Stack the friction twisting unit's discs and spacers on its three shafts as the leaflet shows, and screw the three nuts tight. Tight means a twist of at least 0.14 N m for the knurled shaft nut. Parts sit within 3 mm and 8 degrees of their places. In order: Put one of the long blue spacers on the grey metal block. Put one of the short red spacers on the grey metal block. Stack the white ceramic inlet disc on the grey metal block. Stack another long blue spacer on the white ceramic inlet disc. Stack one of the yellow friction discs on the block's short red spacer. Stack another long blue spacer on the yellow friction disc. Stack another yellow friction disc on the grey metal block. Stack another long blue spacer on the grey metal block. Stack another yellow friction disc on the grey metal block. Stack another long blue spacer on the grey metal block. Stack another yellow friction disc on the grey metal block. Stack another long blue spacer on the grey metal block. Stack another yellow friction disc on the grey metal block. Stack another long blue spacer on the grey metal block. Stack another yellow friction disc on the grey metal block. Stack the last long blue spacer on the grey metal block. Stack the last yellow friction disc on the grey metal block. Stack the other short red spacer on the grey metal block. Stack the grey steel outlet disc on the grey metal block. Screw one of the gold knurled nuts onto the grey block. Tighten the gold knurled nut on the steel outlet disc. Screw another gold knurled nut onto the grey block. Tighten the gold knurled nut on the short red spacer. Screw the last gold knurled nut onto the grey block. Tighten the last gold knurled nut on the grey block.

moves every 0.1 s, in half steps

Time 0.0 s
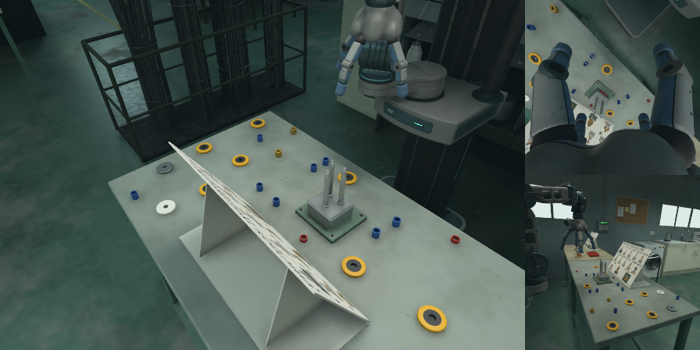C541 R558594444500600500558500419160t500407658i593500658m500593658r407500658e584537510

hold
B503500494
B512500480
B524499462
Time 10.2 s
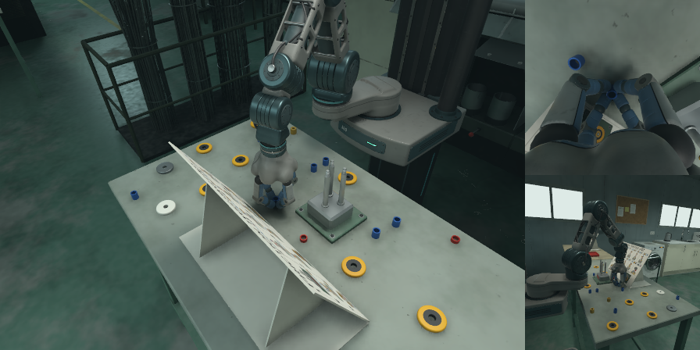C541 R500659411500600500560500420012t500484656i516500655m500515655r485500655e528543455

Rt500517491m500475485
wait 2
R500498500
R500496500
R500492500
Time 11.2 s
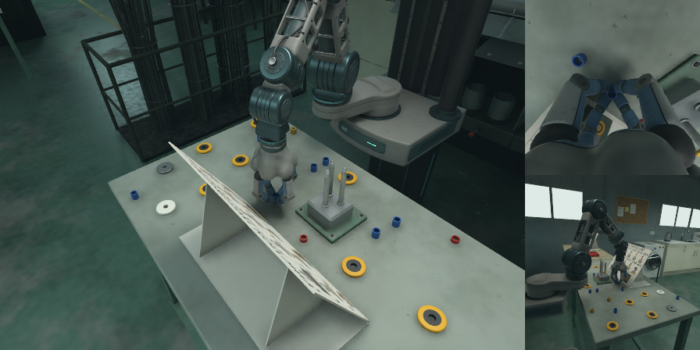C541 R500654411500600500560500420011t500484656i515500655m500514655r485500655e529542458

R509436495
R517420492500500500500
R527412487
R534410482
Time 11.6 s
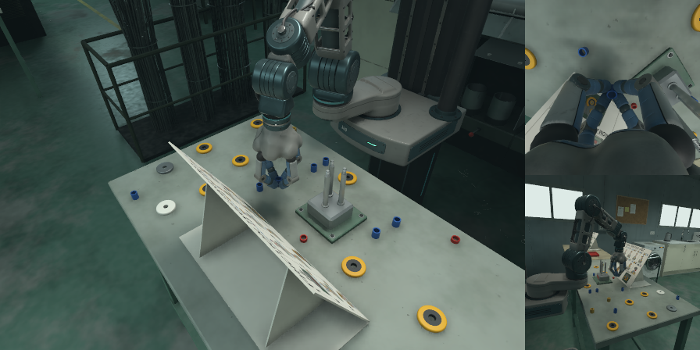C541 R503638410500600500560500420011t500484656i515500655m500514655r485500655e536539465

R546414477
R555418472
R563426467
R566434464
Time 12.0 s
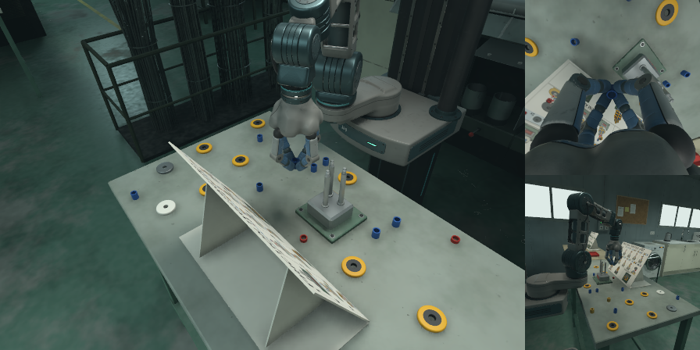C541 R514621404499600500559500420011t500484656i515500655m500514655r485500655e543538468

R572448462
R570466464
R553496472
R532520484
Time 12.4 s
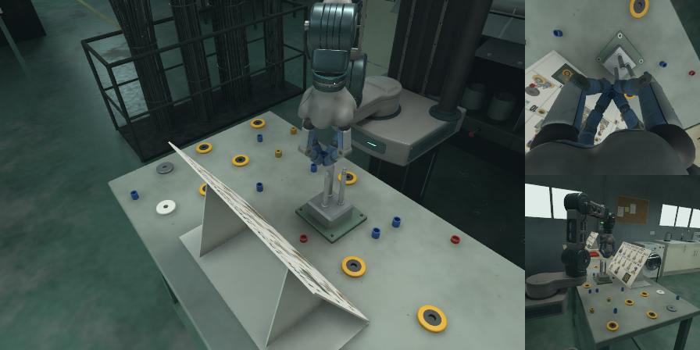C541 R528614397499600500560500420011t500484656i515500655m500514655r485500655e547537466

R515522494
hold
hold
hold
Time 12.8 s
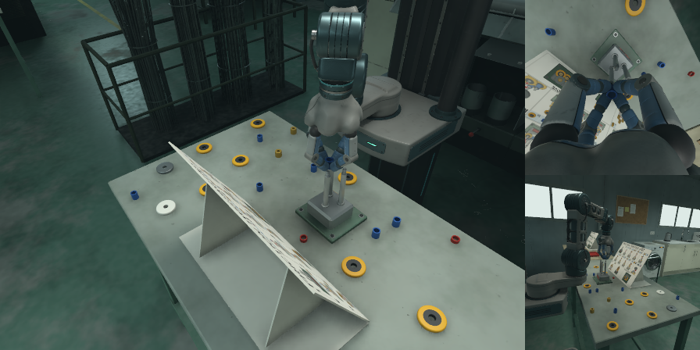C541 R530617396500600500560500420011t500484656i515500655m500514655r485500655e547537465

R496502498
R496506496
R496512496
R498518500
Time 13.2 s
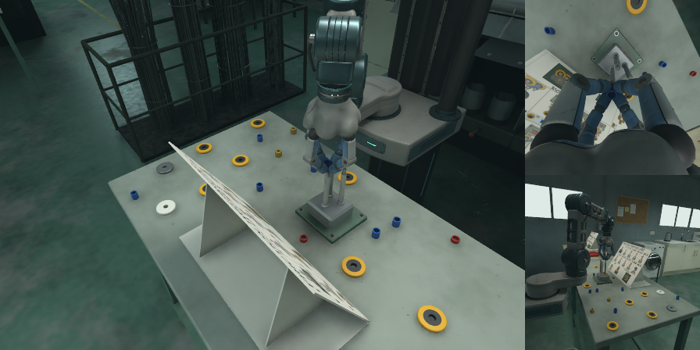C541 R529619396500600500560500420011t500484656i515500655m500514655r485500655e547538464

R500520502
R500520500
R500522500
R500524500
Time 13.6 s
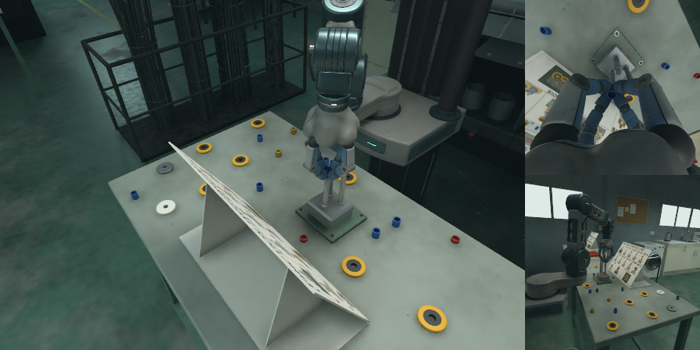C541 R529623396500600500560500420011t500484656i515500655m500514655r485500655e546538463

R500538500
R500554500
R500568500
R500574500
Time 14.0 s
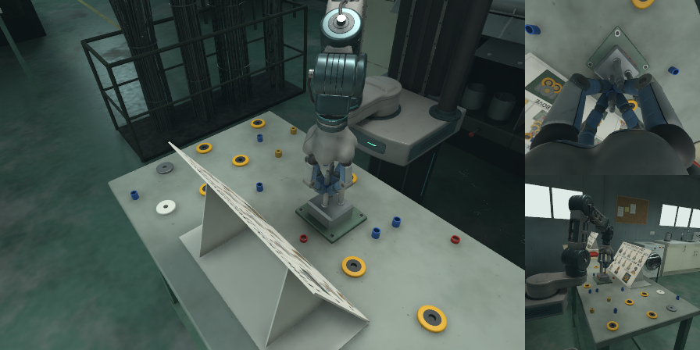C541 R529635396500600500560500420011t500484656i515500655m500514655r485500655e545538459

R500566500498500500500
R500550500
R500528500
hold
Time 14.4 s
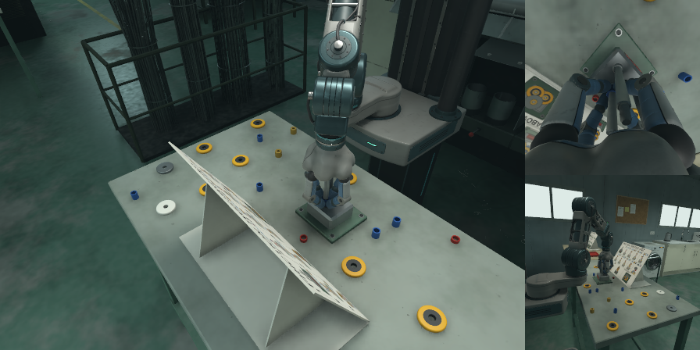C541 R529644396500600500560500420011t500484656i515500655m500514655r485500655e544539454

hold
hold
hold
R500498500t500513493i480500489m500481489r519500489
Rt500504498i493500497m500493497r507500497
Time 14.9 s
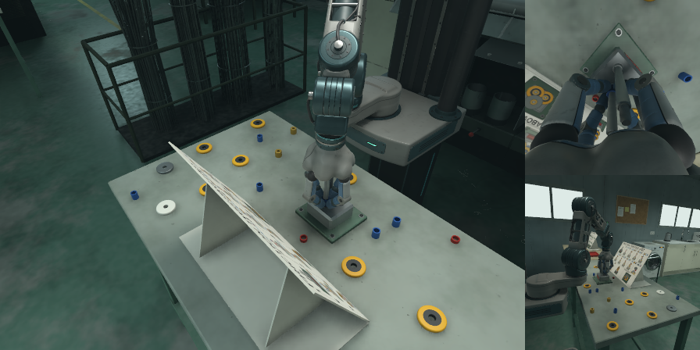C541 R529644396500600500560500420012t500483656i516500656m500514656r485500655e544539455

R500496500t500499500i501500500m500501500r499500500
R500488500t500497500i503500500m500503500r497500500
R498464500t500497500i504500500m500504500r496500500
R498438500
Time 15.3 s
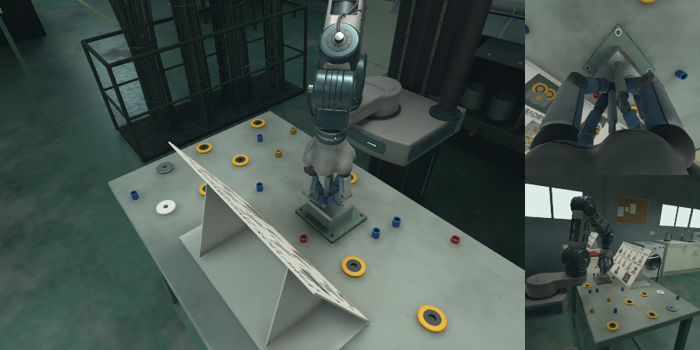C541 R529639396500600499560500420019t500480656i519500656m500518656r481500656e544539456

R500412500t500498500m500503500
R500400500t500497501i503500501m500504501r497500501
R493396493502498500500i503500501m500504501r497500501
R482404482502494500500t500498501i503500501m500504501r497500501
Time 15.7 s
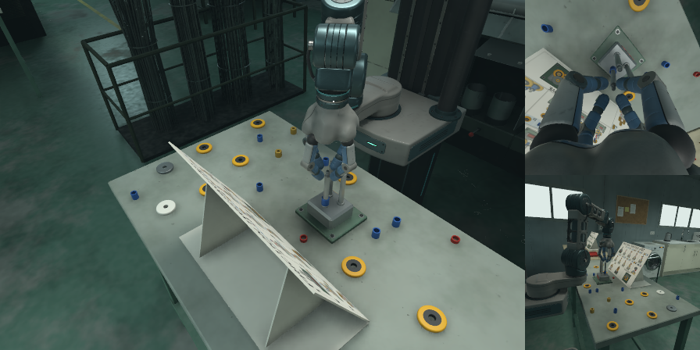C541 R528618395500600499561500420026t500477657i522500657m500522657r478500657e546538463

R468440467502472500500r497500501
R459482456502450500500
R459524456502438500500t500499500i501500500
R465548462500434500500
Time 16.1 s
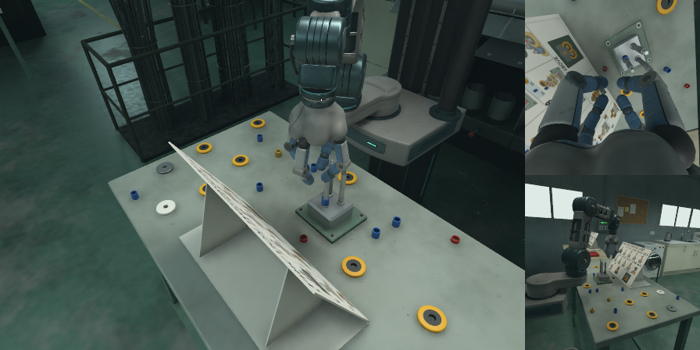C541 R520617387500600501584500446029t500476657i524500657m500524657r476500657e543539455

R477564472498434500500
R482572480498438500500
R486584487498450502500
R491592489498468502500
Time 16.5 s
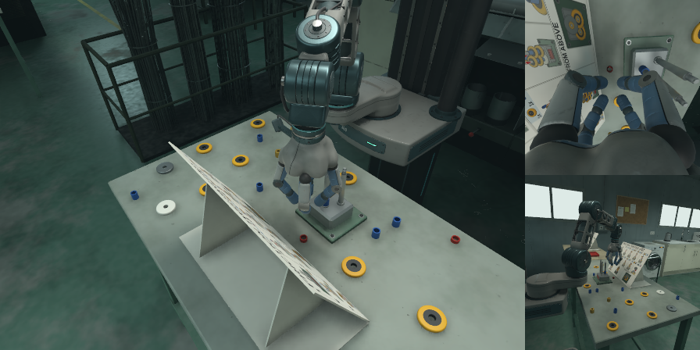C541 R516633383500600500599500484029t500476657i524500657m500524657r476500657e538543448

R495600493498484500500
R496602496
R498588500
R500568500
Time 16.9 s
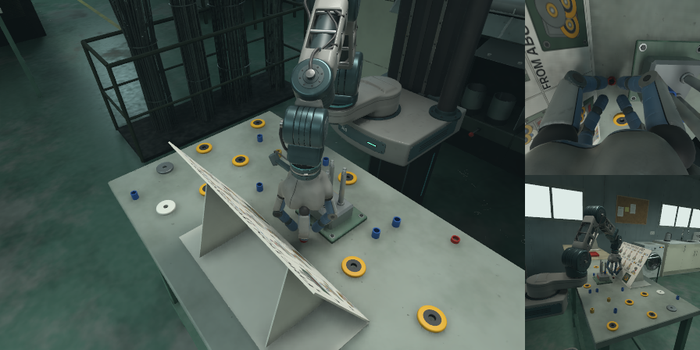C541 R516652382501600500599499488029t500476657i524500657m500524657r476500657e535547440

R502538500
hold
hold
hold
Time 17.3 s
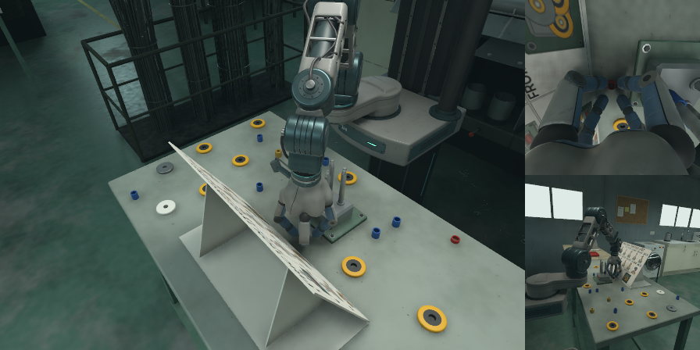C541 R516655382500600500599500488029t500476657i524500657m500524657r476500657e534549438

hold
R496514500t500505500i496500500m500496500r505500500
R494528501
R494524501t500505500i496500500m500496500r505500500
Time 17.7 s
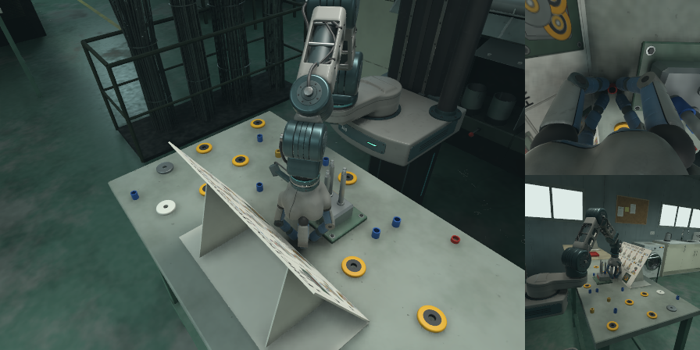C541 R515658382500600500599500488023t500479657i522500657m500522657r479500658e533550437

R498512502t500505500i496500500m500496500r505500500
Ri496500500m500496500
Rt500501499i497500499m500497499r503500499
Rt500502499i496500498m500495498r505500498
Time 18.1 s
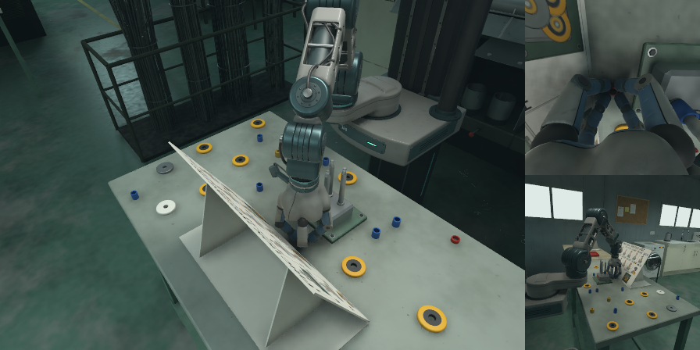C541 R515659382500600499599500488016t500483657i518500657m500518657r483500657e533550437

hold
Rt500503499r505500498
Ri496500499
hold
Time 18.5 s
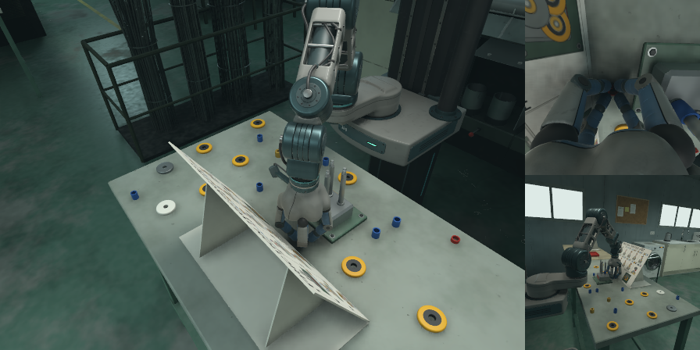C541 R515659382500600499599500488014t500484657i517500657m500517657r484500657e533550437

hold
R500500500
R500496500
R500488500
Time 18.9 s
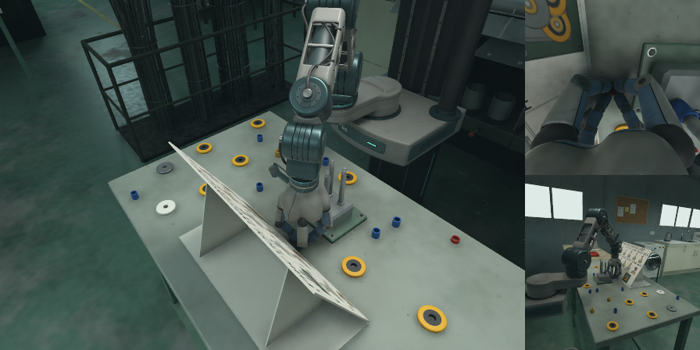C541 R515658382500600500599500488014t500484657i517500657m500518657r484500657e533550437

R502480500
R502468500
R502452502
R502434504500496502500
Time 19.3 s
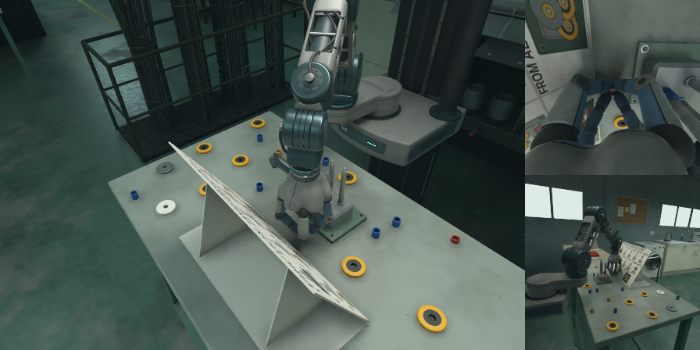C541 R515650382500600499599500488014t500484657i517500657m500518657r484500657e534548440

R503422506502492500500
R507416507502488500500
R507416511502488500500
R512418517500488500500
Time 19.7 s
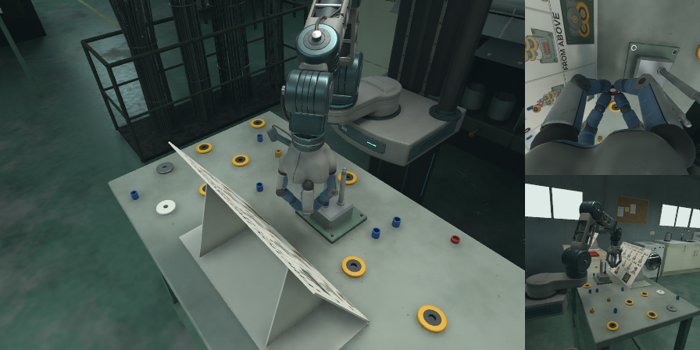C541 R517633384500600500600500496014t500484657i517500657m500518657r484500657e537543448

R517420522500488500500
R521422528502488500500
R526426533502488500500
R533436543502488500500
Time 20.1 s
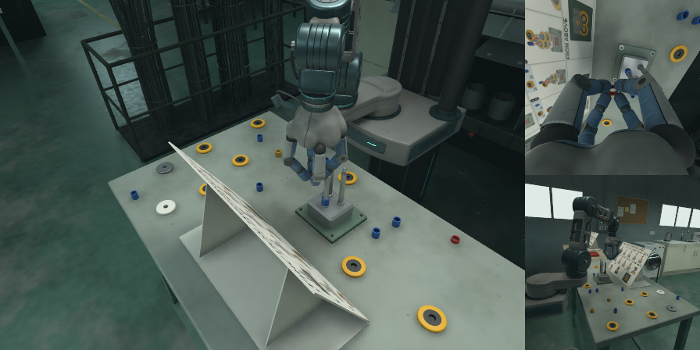C541 R521618389499600499600501504014t500484657i517500657m500518657r484500657e541539458

R538450552502488498500
R545474557502488498500
R545500559502490500500
R536524548
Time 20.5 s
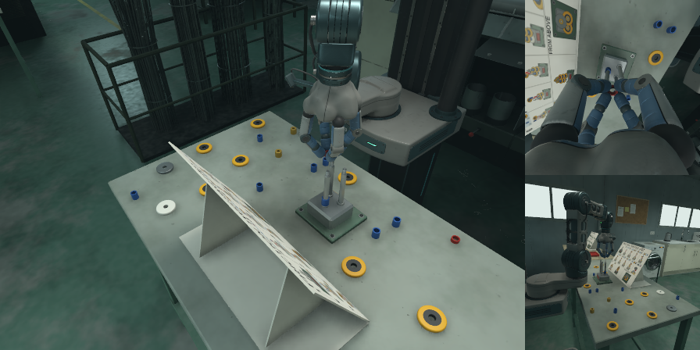C541 R530613402499600500599501512014t500484657i517500657m500518657r484500657e545537471

R524534532
R510526513
R502510504500500498500
Ri495499497r504499498
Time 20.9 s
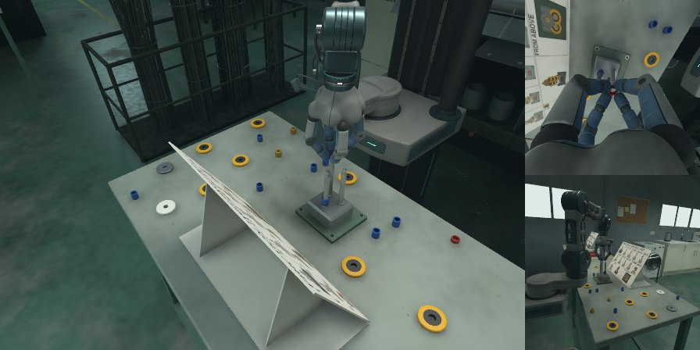C541 R532617405500600500599500512014t500484657i517500657m500518657r484500657e545537474

hold
hold
R500508498
R500516498
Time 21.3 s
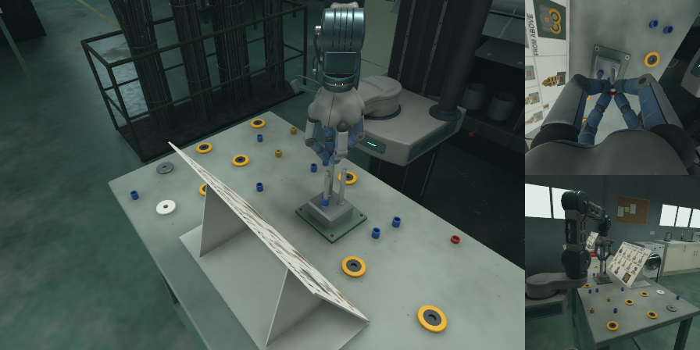C541 R532618405500600500599500512014t500484657i517500656m500517657r484500657e545537474

R500522498i496499498r504499498
R500522500
R500522500
R500524502
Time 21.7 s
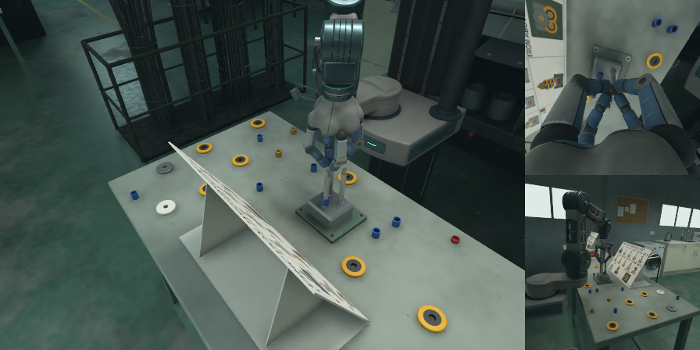C541 R532623404500600500599500512014t500484657i517500656m500517657r484500657e545537473

R500538500
R500554500
R500568500
R500572500
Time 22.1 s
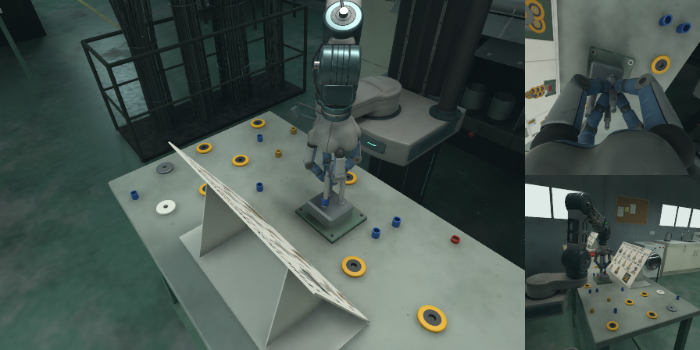C541 R532633405500600500599500512014t500484657i517500656m500517657r484500657e544538469

R500566500
R500552500
R500528500
hold
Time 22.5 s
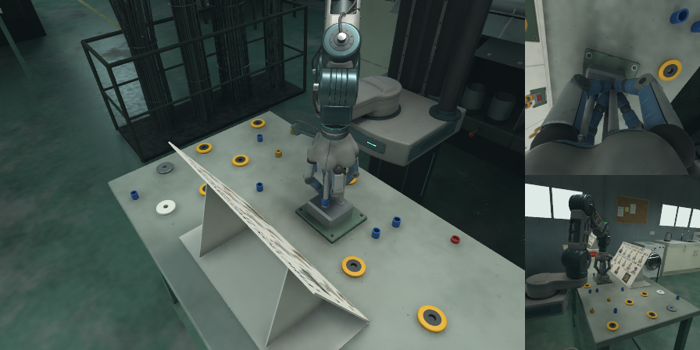C541 R532644405500600500599500512014t500484657i517500656m500517657r484500657e543538463

hold
hold
hold
Rt500501500i498500499m500498499r502500499
R500498500t500499500i499500500m500499500r499500500
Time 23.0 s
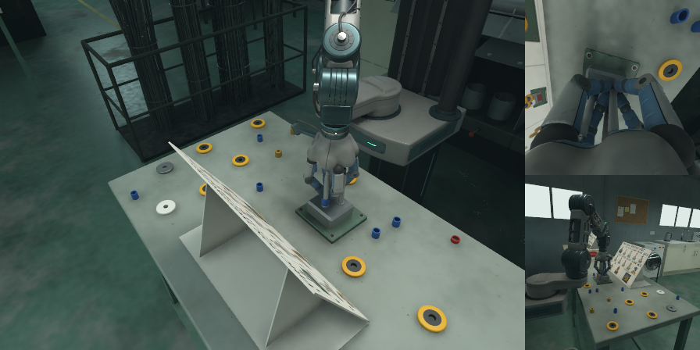C541 R532644405500600500599500512015t500484657i517500656m500518657r484500657e543538464

R500494500t500498500i502500500m500502500r498500500
R500488500t500496500i504500500m500504500r496500500
R500466500t500489500i511500500m500511500r489500500
R500440500t500478500i523500500m500522500r478500500
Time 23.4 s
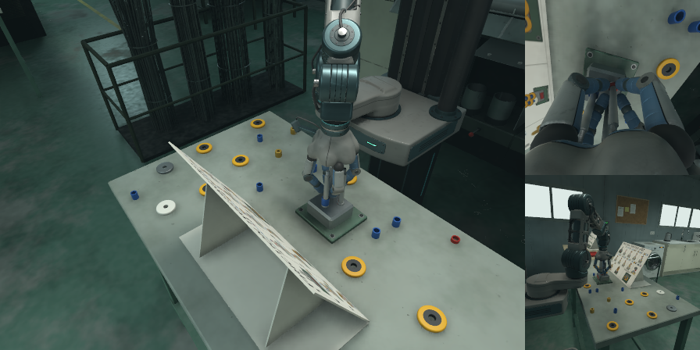C541 R532641404500600500599500512025t500478657i522500657m500522657r479500657e543538466

R500414500t500479500i521500500m500521500r478500500
R500398502t500486500i515500500
R495394507
R488398515502502500500
